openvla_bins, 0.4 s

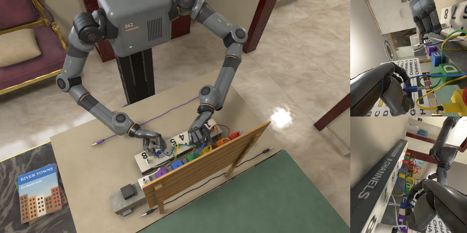R -72 167 1004, 36 93 -12, 93 -36 -1, 1, tips 17 32 108, 25 55 109, 6 45 63, -14 43 56. L 112 121 903, 32 94 -10, 82 -23 53, 1, tips 17 -33 108, 25 -55 109, 6 -45 63, -14 -43 56. Base. Camera 1896, 3 -52 -86

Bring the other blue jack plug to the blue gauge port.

128 128 129 129 130 127 0 128 128 128 128 128 128 128 128 128 128 128 128 128 128 128 128 128 128 0 128 128 128 128 128 128 128 128 128 128 128 128 128 128 128
